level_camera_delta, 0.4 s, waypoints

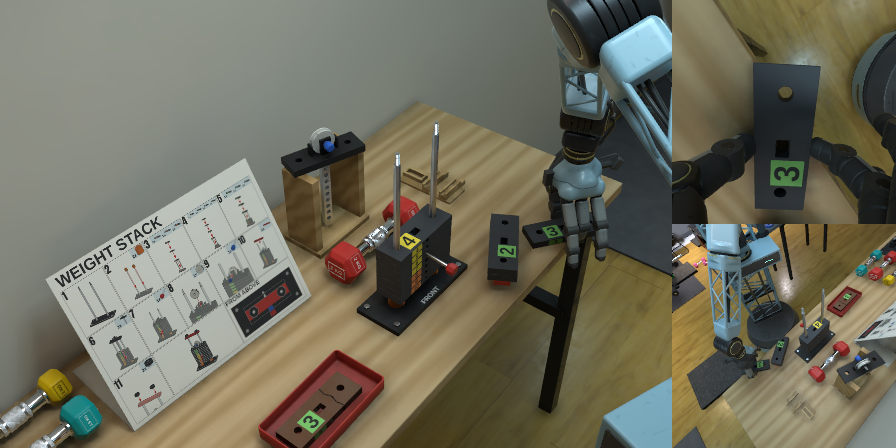R 423 1163 1306, 0 100 0, 24 0 -97, 49, tips 0 -39 175, 30 94 176, 0 34 177, -30 98 175. Camera 1186, -3 66 75, 100 4 0

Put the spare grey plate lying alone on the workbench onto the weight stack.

R503502493499504499485t500531490i500500500m500455481r500500500
